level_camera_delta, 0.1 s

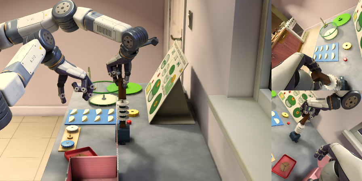R -198 470 1239, 0 100 0, 89 0 45, 58, tips 15 10 124, 24 83 126, 7 83 125, -10 40 66, -21 39 59. L -52 498 1469, 0 100 0, 59 0 -81, 18, tips 15 -30 124, 24 -63 125, 6 -63 125, -10 -43 56, -22 -42 51. Base. Camera 736, 0 34 94, 100 0 0

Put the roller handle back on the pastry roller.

R500500500500500500501t500500500i500500500m500500500r500500500l500500500 L500503500500500500485t502482494i498510496m500508497r500500500l500500500
